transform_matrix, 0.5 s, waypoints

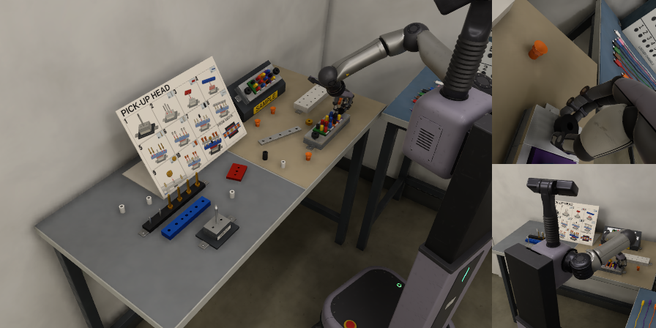R 494 -121 896, 1 0 -100, -8 -100 0, 18, tips 12 24 104, 20 53 105, 5 55 104, -8 36 47. Base. Camera -399 1012 1833, 60 -46 -65, -61 -79 0
matrix: 0.996 -0.084 0.007 0.494 -0.084 -0.996 0.000 -0.121 0.007 -0.001 -1.000 0.896; gripper: 0.018; thumb: 0.012 0.024 0.104; index: 0.020 0.053 0.105; middle: 0.005 0.055 0.104; ring: -0.008 0.036 0.047
base: 0.000 0.000 0.000

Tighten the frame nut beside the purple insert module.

matrix: 0.199 -0.980 -0.002 0.491 -0.980 -0.199 0.001 -0.121 -0.001 0.001 -1.000 0.897; gripper: 0.003; thumb: 0.014 0.044 0.097; index: 0.018 0.044 0.102; middle: 0.005 0.048 0.102; ring: -0.008 0.035 0.048
